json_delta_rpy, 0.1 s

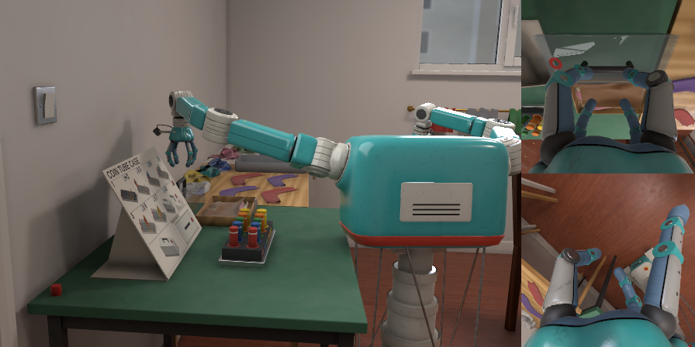R 619 -206 151, 25 4 -97, -97 9 -24, 31, tips 0 -22 123, 90 0 114, 0 22 123, -96 0 108. L 373 712 188, 1 0 -100, 80 60 0, 58, tips 0 35 123, 36 0 123, 0 -36 123, -35 0 123. Base. Camera -1367 529 481, 98 -5 -19, -5 -100 1

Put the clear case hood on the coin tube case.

{"left": {"position": {"x": -1.2, "y": 2.1, "z": -8.5}}}
